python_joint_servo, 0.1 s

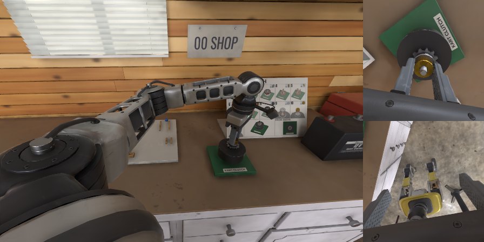R joints 136 28 -85 90 -46 114 -107, 326 -103 433, 0 0 -100, 0 -100 0, 110. L joints 80 44 -72 86 82 -100 -42, 504 244 123, 0 0 -100, -99 -13 0, 28. Torso joints 464. Base. Head 50 33. Camera 97 69 458, 54 64 -54, 77 -64 0
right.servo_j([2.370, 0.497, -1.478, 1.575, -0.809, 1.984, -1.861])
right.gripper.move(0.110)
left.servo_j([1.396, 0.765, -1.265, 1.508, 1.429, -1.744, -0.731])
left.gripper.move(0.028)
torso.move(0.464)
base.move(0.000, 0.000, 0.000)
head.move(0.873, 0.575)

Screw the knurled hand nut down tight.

right.servo_j([2.370, 0.498, -1.478, 1.576, -0.809, 1.985, -1.861])
left.servo_j([1.399, 0.767, -1.269, 1.512, 1.433, -1.740, -1.233])
left.gripper.move(0.000)
